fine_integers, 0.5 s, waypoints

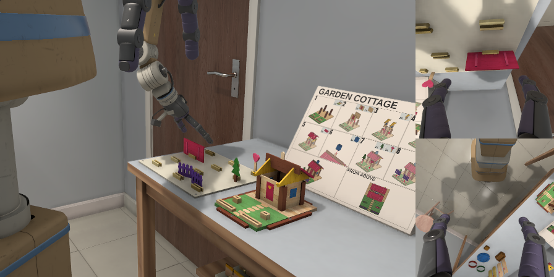R 345 -50 386, 0 0 -100, 0 100 0, 126, tips 0 -74 146, 0 74 147. L 92 687 82, 36 50 -79, -82 58 0, 126, tips 0 73 146, 0 -73 146. Base. Camera 536 -445 417, -32 91 -28, 94 34 3
34547,-5019,38592,6,-31397,37,12610,0,-7439,14612,0,7364,14674,9169,68663,8179,-11587,22410,4002,12610,0,7288,14627,0,-7266,14641,0,0,0

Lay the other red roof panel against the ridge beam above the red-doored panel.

34565,-5036,38586,4,-31396,42,12610,0,-7436,14613,0,7361,14675,7887,69386,7275,-11605,22364,4007,12610,0,7284,14629,0,-7261,14647,21,-12,0
